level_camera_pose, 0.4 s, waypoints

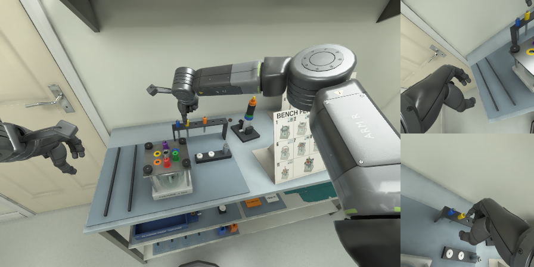R -59 399 523, 1 100 -1, -4 1 100, 23, tips 15 20 124, 15 74 126, 6 43 74, -10 40 66, -21 39 60. L -335 350 260, -1 100 0, 30 1 -95, 40, tips 15 -19 124, 24 -74 126, 6 -74 125, -10 -40 66, -21 -39 59. Base. Head -13 41. Camera 1405, 1 68 73, 100 -1 0
R485600381501600499496501600023t500500500i500500500m500500500r500500500l500500500 L416587315499600500530501405040t500500500i500500500m500500500r500500500l500500500 B500500500 E500500

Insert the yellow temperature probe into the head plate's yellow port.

R486604391501600500496500600024t500499500i499500500r500501500 Lr500499499l499500499 E501500
